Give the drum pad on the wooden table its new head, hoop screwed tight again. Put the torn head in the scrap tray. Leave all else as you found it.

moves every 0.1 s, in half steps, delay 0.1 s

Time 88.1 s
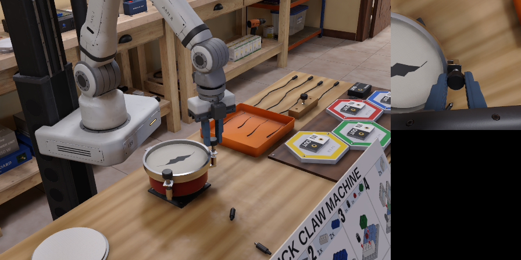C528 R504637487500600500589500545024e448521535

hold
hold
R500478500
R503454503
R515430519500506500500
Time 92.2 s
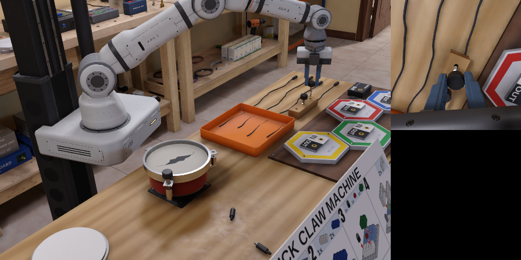C528 R594648594500600500597500477024e505567576

hold
hold
hold
R500512500
R500524500
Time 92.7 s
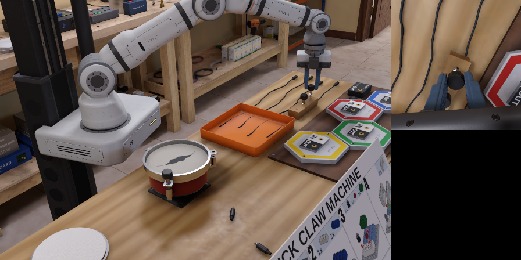C528 R594649594500600500597500477024e506567577

R500526500
R498518501
R498508501
hold
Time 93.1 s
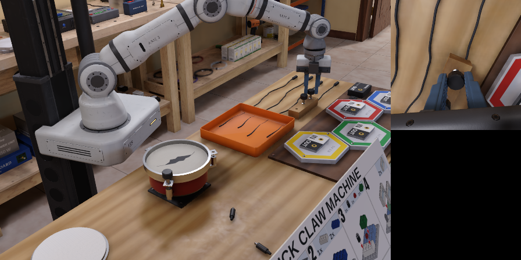C528 R594653594501600500597499477024e506568577

hold
R498506501501500502514
hold
hold
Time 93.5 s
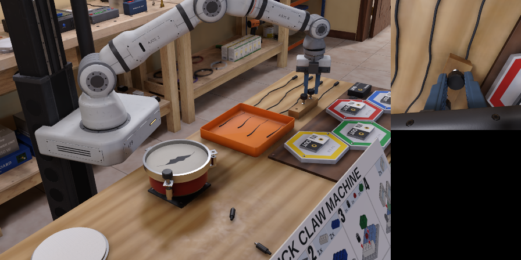C528 R594654594500600500597500477028e506569577

R500504500
hold
hold
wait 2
R494464491500512500500
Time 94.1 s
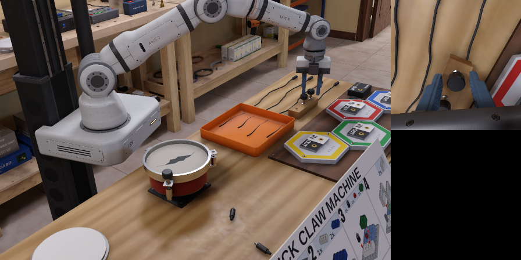C528 R594654594500600500597500477038e507569577

R487428483500526500500
R475402469499536498500
R464406458500540500500
R454422444500540500500
